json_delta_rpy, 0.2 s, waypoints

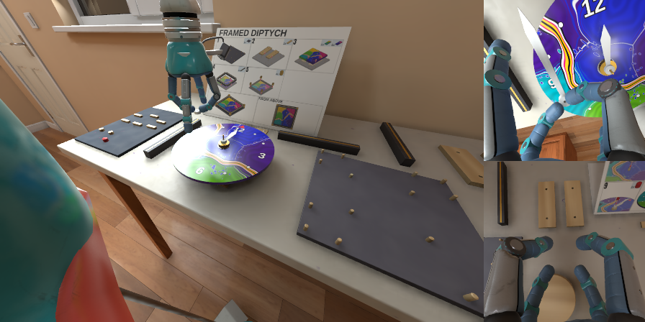R 560 -239 1045, 62 13 -78, -38 -82 -44, 40, tips 0 -27 123, 27 0 123, 0 27 123, -27 0 123. L 331 362 968, -1 0 -100, 67 -74 0, 8, tips 0 11 111, 78 0 121, 0 -10 111, -79 0 121. Base. Head 42 39. Camera 140 57 1107, 58 52 -63, 67 -74 0

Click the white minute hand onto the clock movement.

{"right": {"position": {"x": 0.1, "y": 0.0, "z": 0.0}, "thumb": {"thumb_x": 0.0, "thumb_y": 0.2, "thumb_z": 0.0}, "index": {"index_x": 0.1, "index_y": 0.0, "index_z": 0.0}, "middle": {"middle_x": 0.0, "middle_y": 0.1, "middle_z": 0.0}, "ring": {"ring_x": -0.1, "ring_y": 0.0, "ring_z": 0.0}}, "left": {"position": {"x": 7.7, "y": -43.6, "z": -8.3}, "rotation": {"roll": -0.2, "pitch": 0.0, "yaw": 0.1}, "grip": 0.00, "thumb": {"thumb_x": 0.0, "thumb_y": -7.0, "thumb_z": -5.1}, "index": {"index_x": -0.3, "index_y": 0.0, "index_z": 0.2}, "middle": {"middle_x": 0.0, "middle_y": 11.0, "middle_z": -8.0}, "ring": {"ring_x": 0.4, "ring_y": 0.0, "ring_z": 0.2}}, "head": {"pan": -0.2, "tilt": 0.0}}
